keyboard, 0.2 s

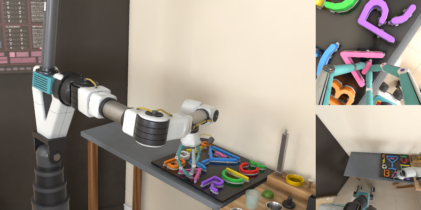R 169 802 1473, 4 100 7, -73 8 -68, 6, tips 0 -14 199, 3 6 197, -6 6 197. Base. Camera 833, 2 32 95, 100 -5 0

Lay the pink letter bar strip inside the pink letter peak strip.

> r1 x6 thumb 0 -18 7 index 12 14 8 middle -13 12 9
